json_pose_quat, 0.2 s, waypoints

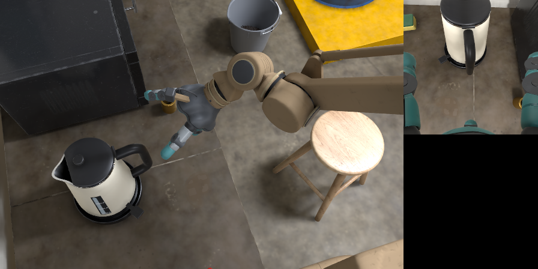R 528 453 1122, 3 74 -67, 88 -34 -34, 133, tips 0 -80 120, 70 41 119, -70 40 120. Camera 139 506 1890, 41 -13 -90, -29 -96 0
{"arm": {"position": [0.528, 0.453, 1.122], "rotation": [0.341, -0.789, -0.462, -0.218], "gripper": 0.133, "thumb": [0.000, -0.080, 0.120], "index": [0.070, 0.041, 0.119], "middle": [-0.070, 0.040, 0.120]}}

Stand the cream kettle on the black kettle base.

{"arm": {"position": [0.528, 0.451, 1.126], "rotation": [0.342, -0.789, -0.462, -0.217], "index": [0.070, 0.040, 0.120], "middle": [-0.069, 0.040, 0.120]}}
